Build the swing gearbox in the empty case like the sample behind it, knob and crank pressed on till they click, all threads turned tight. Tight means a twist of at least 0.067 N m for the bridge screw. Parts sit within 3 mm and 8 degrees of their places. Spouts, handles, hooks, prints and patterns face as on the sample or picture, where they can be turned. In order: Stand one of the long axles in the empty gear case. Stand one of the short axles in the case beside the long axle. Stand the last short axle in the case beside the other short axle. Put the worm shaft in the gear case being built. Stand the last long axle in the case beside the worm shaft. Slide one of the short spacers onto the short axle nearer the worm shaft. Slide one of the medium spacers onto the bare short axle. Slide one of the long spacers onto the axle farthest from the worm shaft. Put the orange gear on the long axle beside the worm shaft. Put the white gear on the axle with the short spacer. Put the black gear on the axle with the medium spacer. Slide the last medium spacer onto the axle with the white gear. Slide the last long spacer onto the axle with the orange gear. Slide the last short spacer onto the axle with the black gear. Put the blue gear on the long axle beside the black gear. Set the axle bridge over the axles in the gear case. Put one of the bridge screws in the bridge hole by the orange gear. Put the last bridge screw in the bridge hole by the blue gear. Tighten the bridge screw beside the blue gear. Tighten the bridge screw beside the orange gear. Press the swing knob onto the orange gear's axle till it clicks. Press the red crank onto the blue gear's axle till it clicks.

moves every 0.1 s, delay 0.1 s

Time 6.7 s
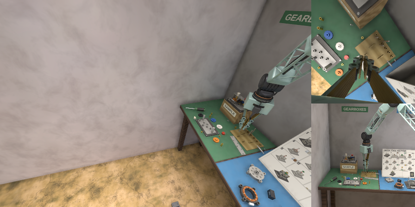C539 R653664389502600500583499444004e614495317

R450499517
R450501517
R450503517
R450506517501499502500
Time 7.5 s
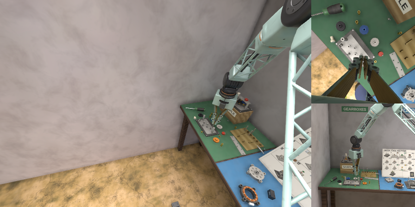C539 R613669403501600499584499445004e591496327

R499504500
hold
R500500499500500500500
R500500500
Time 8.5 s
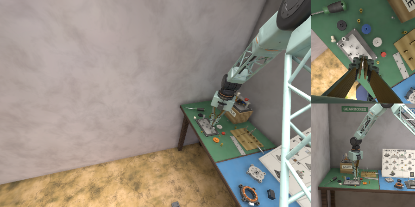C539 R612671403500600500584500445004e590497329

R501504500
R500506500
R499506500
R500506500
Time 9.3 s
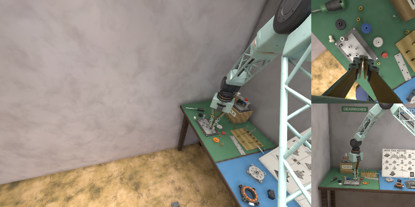C539 R612675403500600500584500445004e591500331

hold
R500500500
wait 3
R500500500500500500510
R500500500500500500504
hold
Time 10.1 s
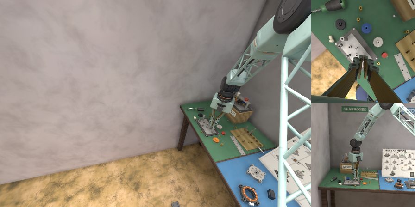C539 R612675403500600500584500445004e591500331

hold
R500495500
R500482500
R505472500
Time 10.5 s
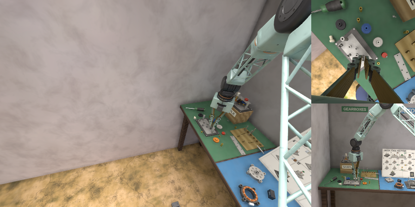C539 R612673403500600500584500445010e591499330

R519470499500501500500
R533476499500502500506
R543484498499502501500
R549491498499503500500
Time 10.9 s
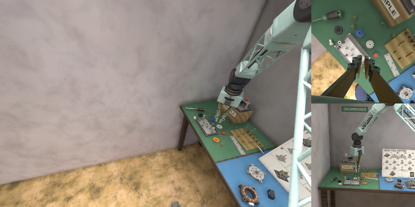C539 R622661403500600501583500444010e593493324

R552497498500503500500
R551500498500502500500
R552503498500502499500
R552505498500502498500
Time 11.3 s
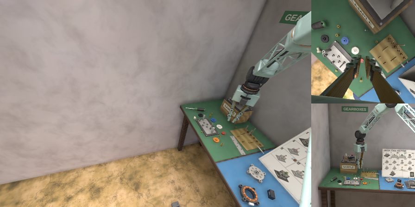C539 R645660402498600500580501441016e606496322

R551506498500503498500
R550511498500503499500
R549514498501502499500
R543518498501502498500
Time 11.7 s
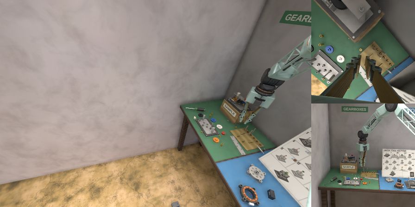C539 R667663401498600499578501437016e620504322

R530520499
R517518500501501498500
R507510500
hold
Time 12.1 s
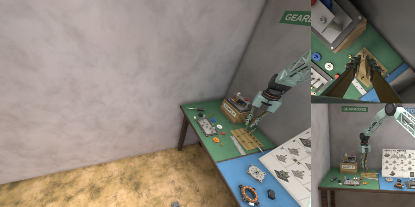C539 R679671400498600500577501436016e629512323

hold
hold
R499509500
R498516500
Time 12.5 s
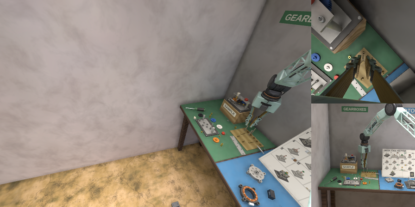C539 R679671401500600501577501436016e629512324

R499518500
R500512500
R500507500
hold
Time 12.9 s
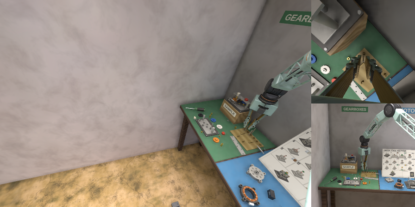C539 R679678401500600500577500436016e630516326

hold
R500499500500500500484
hold
hold
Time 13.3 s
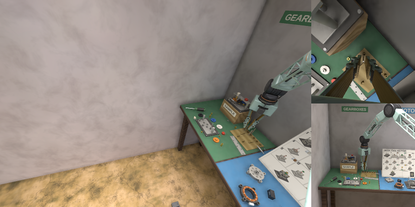C539 R679678401500600500577500436016e630516326

hold
hold
hold
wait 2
R493488500
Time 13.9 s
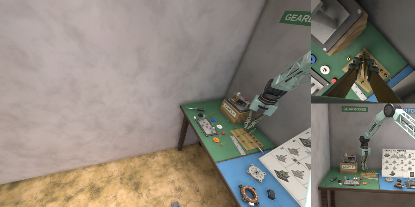C539 R679678401500600500577500436004e630516326

R484477501
R469473503499501499500
R458479505
R450485505
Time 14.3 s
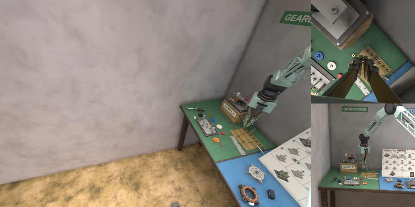C539 R671670401500600501576500435004e624509324

R449487505
R449491506
R449493506
R449496506500501502500
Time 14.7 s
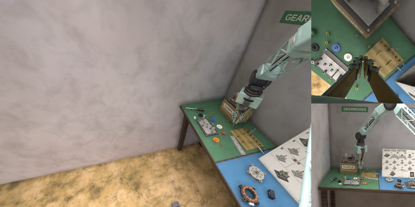C539 R649664404502600500576499435004e610501325

R448497505
R448499505
R449502505
R450508506
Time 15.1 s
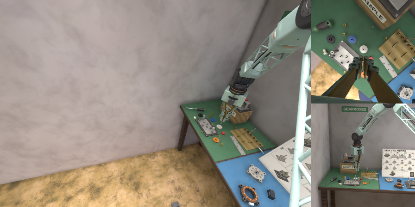C539 R626663406501600500575499434004e597496326

R454514505
R470520503
R487521501
R498515500
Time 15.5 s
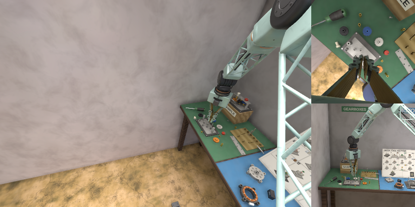C539 R608669408502600500576498434004e586498331

R500505500
hold
hold
hold
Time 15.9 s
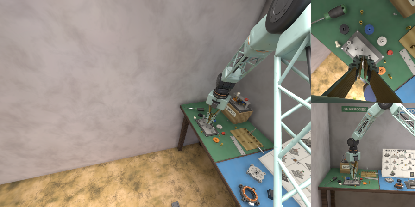C539 R607672408500600500576500434004e587500332

hold
R501501500
R501503500
R500505500500501500500
R500506500
R500506500
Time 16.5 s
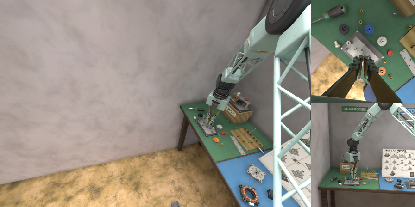C539 R607674408500600500575500434004e587500333

R500506500
R500505500
R500503500
hold
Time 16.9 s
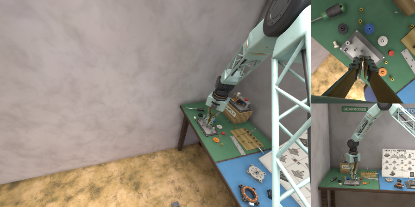C539 R607676408500600500575500434004e587502334

hold
R500501500500500500510
R500501500500500500504
hold
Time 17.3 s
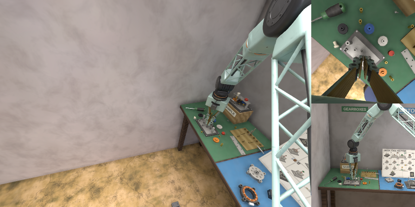C539 R607676408500600500575500434004e587502334

hold
hold
hold
R500493500
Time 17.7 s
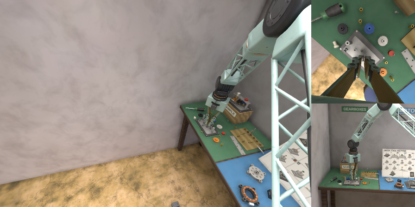C539 R607676408500600500575500434010e587502334

R500480500
R507470498
R519470495
R532477492499501500506
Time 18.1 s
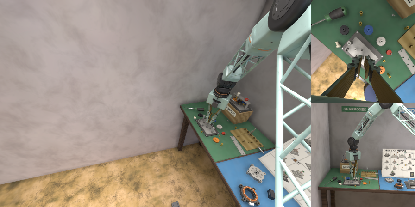C539 R608669408500600501575500434010e587497330

R542484490499502500500
R547491489
R548495488499501500500
R548497489500502500500
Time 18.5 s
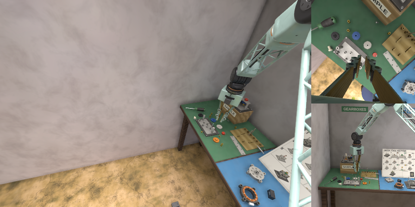C539 R625661403500600500574500433016e596494324

R549500489
R549502488500501499500
R548503488499502499500
R548504488
